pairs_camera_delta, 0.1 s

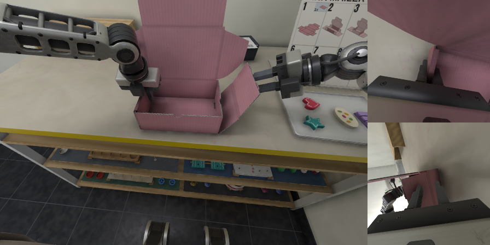R 193 -110 438, -80 8 60, 52 58 62, 31. L -120 -85 507, 3 38 93, 100 6 -6, 9. Base. Head 5 50. Camera 366, 0 -64 -77

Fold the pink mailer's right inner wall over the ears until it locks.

R: position x=-6 y=-1 z=+1 rotation rx=+0.5 ry=-0.8 rz=+0.6 grip=+11 | L: position x=+0 y=+1 z=+1 rotation rx=-0.1 ry=-0.2 rz=+0.3 grip=-9 | base forward=+0 left=+0 turn_left=+0.0 | head pan=+0.1 tilt=-0.1
